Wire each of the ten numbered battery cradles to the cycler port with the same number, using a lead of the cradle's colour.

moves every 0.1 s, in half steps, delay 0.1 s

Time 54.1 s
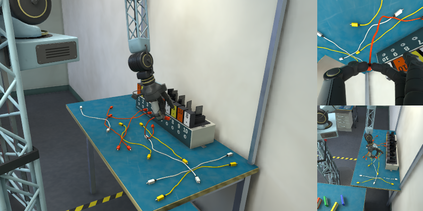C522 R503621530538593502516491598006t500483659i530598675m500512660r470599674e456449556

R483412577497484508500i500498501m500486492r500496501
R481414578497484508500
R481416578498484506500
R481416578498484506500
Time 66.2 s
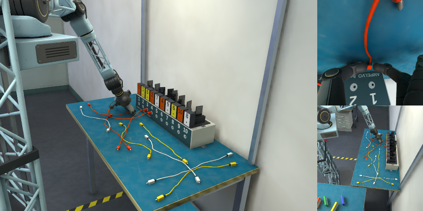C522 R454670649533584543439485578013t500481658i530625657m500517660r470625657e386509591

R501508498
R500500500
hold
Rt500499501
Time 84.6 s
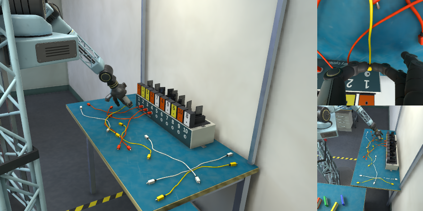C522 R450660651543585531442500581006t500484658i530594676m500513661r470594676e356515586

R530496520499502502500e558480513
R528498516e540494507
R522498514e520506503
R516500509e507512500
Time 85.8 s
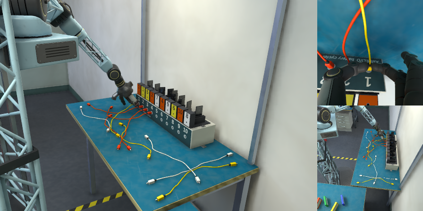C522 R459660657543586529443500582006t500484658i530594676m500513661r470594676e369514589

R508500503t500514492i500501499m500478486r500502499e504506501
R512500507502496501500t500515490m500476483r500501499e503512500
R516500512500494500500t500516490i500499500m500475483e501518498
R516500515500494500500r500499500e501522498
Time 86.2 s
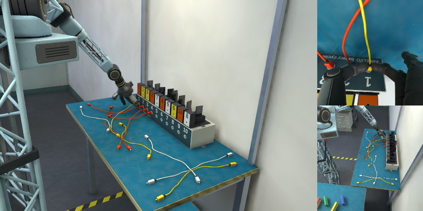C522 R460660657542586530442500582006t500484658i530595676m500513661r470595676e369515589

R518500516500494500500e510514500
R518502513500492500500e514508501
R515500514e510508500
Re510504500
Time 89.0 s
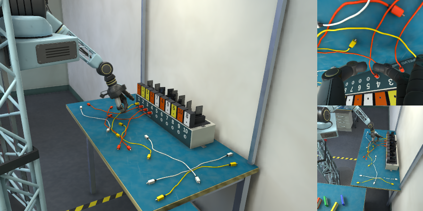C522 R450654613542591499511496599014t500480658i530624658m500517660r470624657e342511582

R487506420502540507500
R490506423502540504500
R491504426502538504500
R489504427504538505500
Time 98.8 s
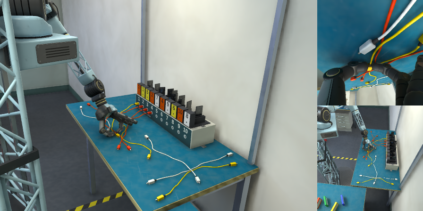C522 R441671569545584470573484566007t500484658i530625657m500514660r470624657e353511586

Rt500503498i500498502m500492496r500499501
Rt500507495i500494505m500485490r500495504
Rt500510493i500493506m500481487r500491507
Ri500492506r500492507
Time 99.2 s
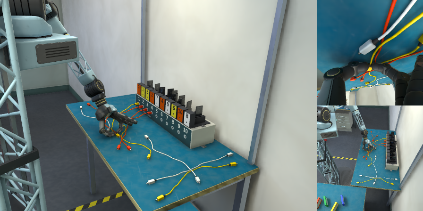C522 R441671569545584470573484566006t500484658i530623659m500514661r470623659e353511586

Rt500511494i500492506m500480488r500492506
Ri500492506r500492506
Ri500492505r500492505
R500492500i500492505m500481489r500492505
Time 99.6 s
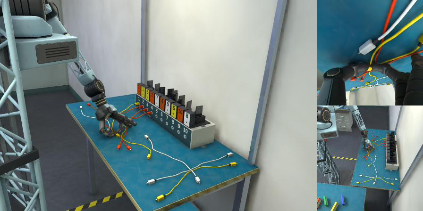C522 R441671569545584470573484566006t500484658i530612667m500514661r470612668e353511586

R500476500t500510495i500492505m500483490r500492505
R501458506500494500500i500492505r500492505
R503446512499484502500t500508496i500492505m500489494r500493504
R505442524498474503500t500505497i500493503m500492496r500496502
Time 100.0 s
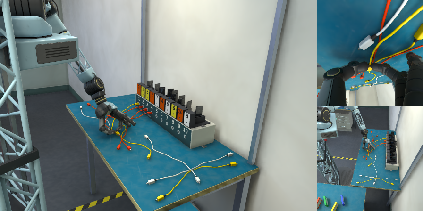C522 R441665570546584472571484568006t500484659i530603673m500513661r470602673e352504586

R507442530496468502500i500496502
R508448536496464502500t500506496i500498501m500491495r500498500
R506454539496464502500t500507496i500497501m500489494
R508460546496462502500i500497501m500488494r500497501
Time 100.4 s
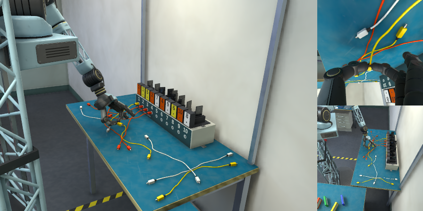C522 R443655576549585480557487581006t500484659i530598675m500513661r470599675e351496585

R511466556496462502500t500508495m500487493r500497501
R514474565497462500500t500509494i500499500m500486492
R515480574499464502500
R518486583496462502500
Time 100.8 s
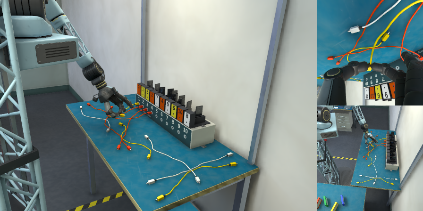C522 R445648587552585491533490594006t500484659i530595676m500513661r470595676e351489585

R519490592496462502500
R518496596497462500500
R518498596497462500500
R516498589497462500500
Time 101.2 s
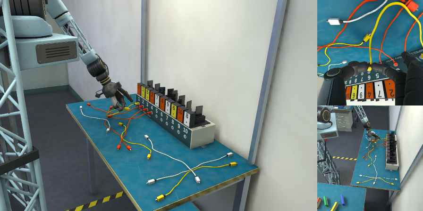C522 R449646608551586504504493600006t500484659i530594676m500513661r470595676e357487586

R517496580497462500500
R514494568497462500500
R512494561497462500500
R510492550497462500500
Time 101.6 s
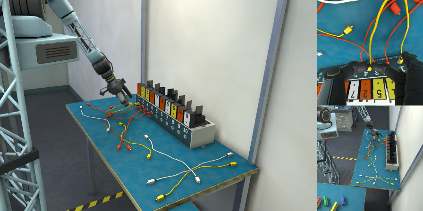C522 R452645624549586515477497597006t500484659i530594676m500513661r470595676e364486588

R509492544497462500500
R510492537498464499500
R509494534498464499500
R513498530498470499500
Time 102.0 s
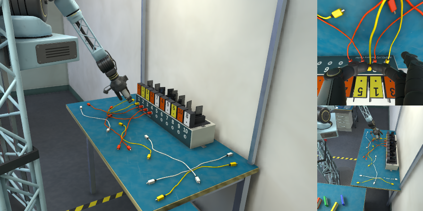C522 R454643634544586525452499588006t500484659i530594676m500513661r470595676e370484589

R516506525498480499500
R514508518500490500500
Rt500508495m500488493
R502500501t500505497i500499500m500492496r500499501
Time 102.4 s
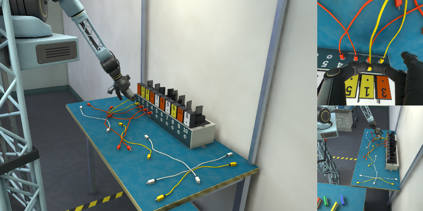C522 R456644638541586529441500581006t500484659i530594676m500513661r470595676e374485589

Rm500493496
Ri500501500r500500501
Rr500501500
R503498500
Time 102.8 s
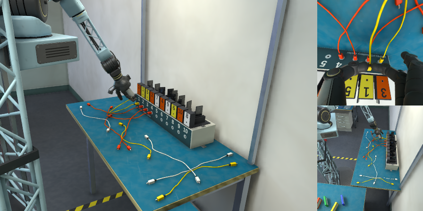C522 R456644638541586530441500581006t500484659i530595676m500513661r470595677e375485589

R509490504
R519482512500502500500
R530476517500504500500
R533474520
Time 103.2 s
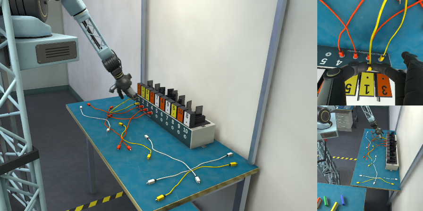C522 R459642640541586529442500581006t500484659i530595676m500513661r470595677e377484589

R528482519500502500500
R523492512
R516498509
R512498507
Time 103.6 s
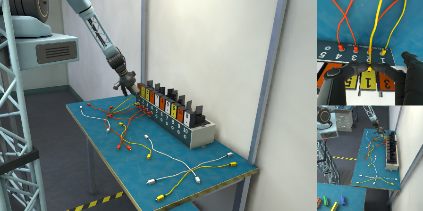C522 R465639643542586529443500582006t500484659i530595676m500513661r470595677e383481589

R511500506
R509500504
hold
Rm500491495
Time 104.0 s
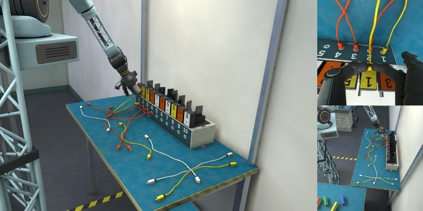C522 R466639644542586529443500582006t500484659i530595676m500513661r470595677e386481589

Rt500506497m500490495
Rt500507496m500489494
Rt500509495i500501499m500485491r500501499
R506500505500498500500t500514492i500502499m500478486r500502498
R511502508500496500500t500516490i500501499m500475483r500501499
R515502514500494500500
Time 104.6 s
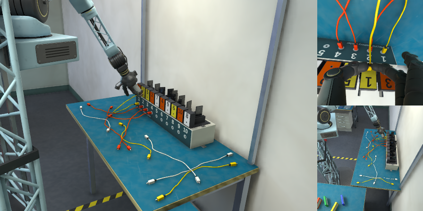C522 R467639644542586529442500582006t500484659i530596675m500513661r470596676e386481589

R516502515502494501500i500499501r500499501
R518502516502492501500i500499501
R518502513
R513502512500494500500
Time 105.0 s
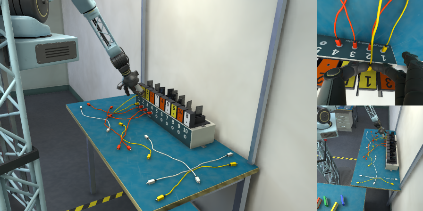C522 R468639646540586531439500579007t500484659i530596676m500513661r470596676e390481589

R513502512
hold
hold
R504502505t500512493m500481489
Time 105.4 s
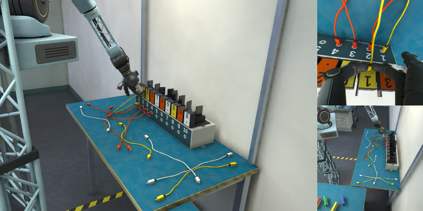C522 R468639646540586531438500579007t500483658i530595676m500513661r470595676e390481589

R496502502t500504498m500494497
R493502500t500499500m500500501
R494500498m500501500
R488490493499500502500t500499500
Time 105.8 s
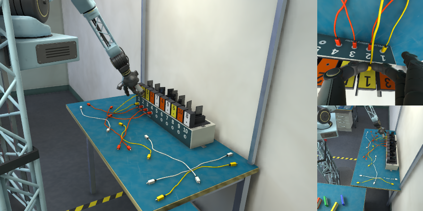C522 R468639646540586532438500578007t500483659i530595676m500513661r470595676e389481589

R482478487t500498500m500502500
R477466478499508502500t500497500i500508496m500504500r500508496
R478462466499516502500t500498499i500517491m500503499r500517491
R485474454499528502500i500523486r500523486
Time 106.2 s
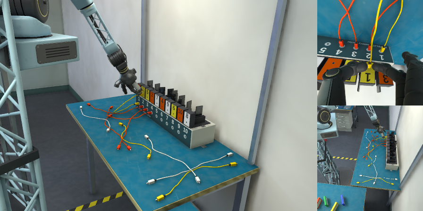C522 R464634642540587530441500580012t500481659i530599675m500516661r470599675e386477588

R491492446500536503500i500516489r500519486
R494508441499542504500i500511491r500513490
R493512442499542504500i500508493r500508493
R494514441498542503500
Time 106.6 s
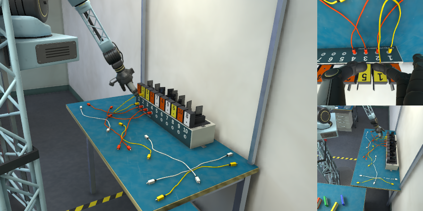C522 R462633631544588519463498593013t500480658i530619662m500517660r470622660e380473587

R493516440498540503500i500504496
R493516440499540504500i500502498r500503497
R494516438501540506500
R493516435500542503500
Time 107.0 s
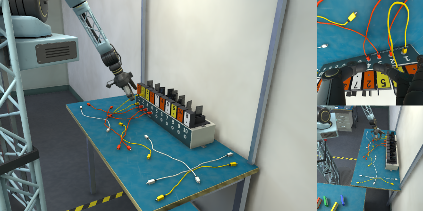C522 R460636619545589506491498600013t500480658i530624657m500517660r470621660e378474587

R492518434500542503500i500501500
R490518433500540503500r500504496
R494518431501540506500
R495518429502540504500
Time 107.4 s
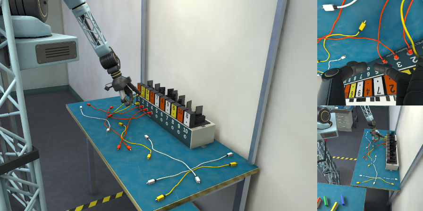C522 R459640605543590494520497598013t500480658i530626656m500517660r470622660e378475588

R494518428502540504500
R491518428502540504500
R492518427502542504500
R492520427502542504500
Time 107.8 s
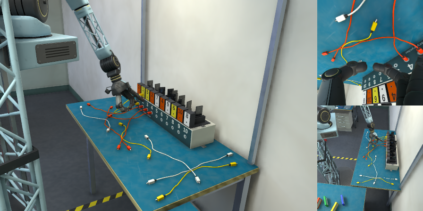C522 R457644588537591483551496586013t500480658i530625657m500517660r470622660e383476588

R492518427503540502500
R493518430503540502500
R493518432503540502500
R495518434503540502500
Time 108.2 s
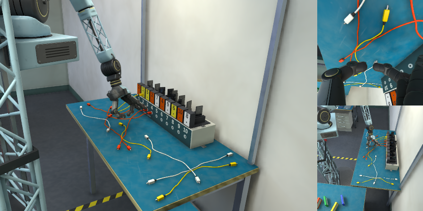C522 R455647575530592476571495570013t500480658i530625657m500517660r470622660e388476588

R493516435503540502500
R493516435503542502500
R494514438503542502500
R494516438503540502500
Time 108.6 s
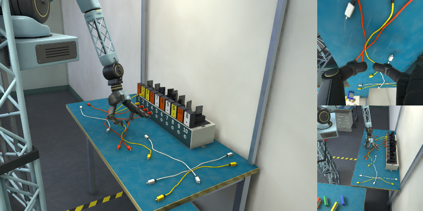C522 R454651562522593471588494547013t500480658i530625657m500517660r470622660e398477588

R494516441504540501500
R493516442504540501500
R494516441504540501500
R495522444504540501500
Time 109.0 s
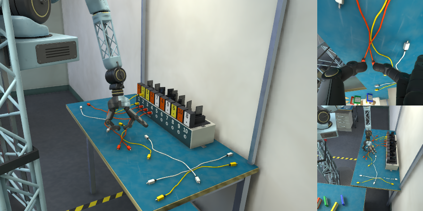C522 R452655548512594469598493516013t500480658i530625657m500517660r470622660e416478585

R495526446503538500500
R496532462502526501500
R497534480502512501500
R499524494500504500500
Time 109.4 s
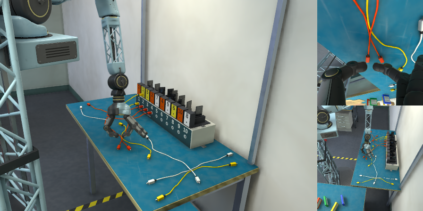C522 R451660540506595469600493497013t500480658i530625657m500517660r470622660e426481583

hold
hold
R500498500
R500500500
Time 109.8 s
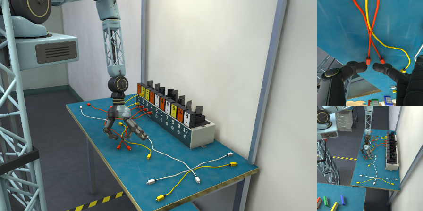C522 R451662540506595468600493496013t500480658i530625657m500517660r470622660e428484583

R497506500492500497500
R496512499482500494500e402544534
R493518502474500491500e369568539
R494524501470500490500e363582533
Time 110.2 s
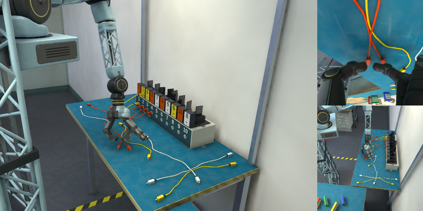C522 R450664539508591459599490497013t500480658i530625657m500517660r470622660e413492588

R497528500474498491500r500505496e389582522
R498532499483498492500
R500528497t500503500m500497500r500502498
R500514500t500505500m500495500
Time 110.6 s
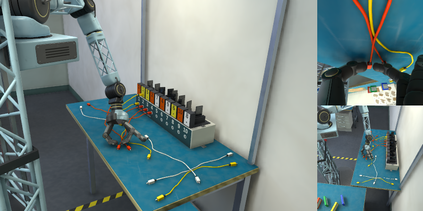C522 R450670539513584448599484499013t500481658i530625657m500517660r470625657e397505590

hold
R500502500t500504500m500495500
Rt500500499m500497498
Rt500504497i500497503m500490494r500495504
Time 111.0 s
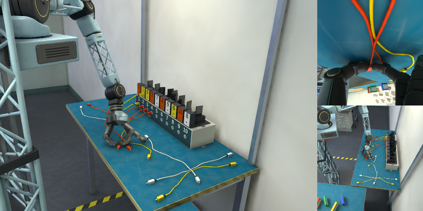C522 R450671539513584448599484499007t500484658i530625657m500514661r470624657e397506590

Rt500508494i500493506m500483489r500493506
Rt500510494i500491508m500481488r500493506
Rt500511494i500492507r500492506
R500492500t500510495i500492506m500482490r500492506
